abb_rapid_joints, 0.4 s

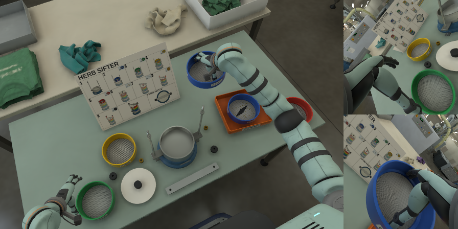R joints 72 32 -22 71 71 -110 62, 667 -190 303, -3 1 -100, 100 1 -3, 81, tips 0 -17 96, 19 110 90, 3 111 91. L joints 18 85 -14 103 104 -59 15, 476 415 193, -2 -5 -100, -94 34 0, 81, tips 13 18 99, 18 -96 100, 4 -97 101. Torso joints 256. Base. Camera 194 154 1062, 43 -18 -89, -43 -90 -3
T_ROB_R: MoveAbsJ [71.9,32.3,-21.5,70.9,71.5,-109.5,61.7], vmax, fine, tool0;
T_ROB_R: g_MoveTo 80.6;
T_ROB_R: Set_thumb [0.4,-17.3,96.4];
T_ROB_R: Set_index [18.5,110.3,90.0];
T_ROB_R: Set_middle [2.9,111.0,91.3];
T_ROB_L: MoveAbsJ [17.8,85.5,-14.5,103.0,104.3,-58.5,14.7], vmax, fine, tool0;
T_ROB_L: g_MoveTo 80.6;
T_ROB_L: Set_thumb [12.9,18.3,99.3];
T_ROB_L: Set_index [18.0,-96.5,100.2];
T_ROB_L: Set_middle [3.5,-97.2,101.1];
Set_torso [255.7];
Set_base [0.0,0.0,0.0];

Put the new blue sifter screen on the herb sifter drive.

T_ROB_R: MoveAbsJ [70.5,24.1,-26.6,74.2,68.5,-111.1,71.1], vmax, fine, tool0;
T_ROB_R: Set_thumb [11.3,-50.3,60.8];
T_ROB_R: Set_index [22.2,121.2,79.0];
T_ROB_R: Set_middle [2.6,133.2,69.3];
T_ROB_L: MoveAbsJ [16.1,75.3,-21.0,100.8,86.9,-52.1,14.8], vmax, fine, tool0;
T_ROB_L: Set_thumb [13.5,18.8,99.2];
T_ROB_L: Set_index [18.1,-96.6,100.1];
T_ROB_L: Set_middle [3.5,-97.4,101.1];
Set_base [-0.1,0.1,0.0];
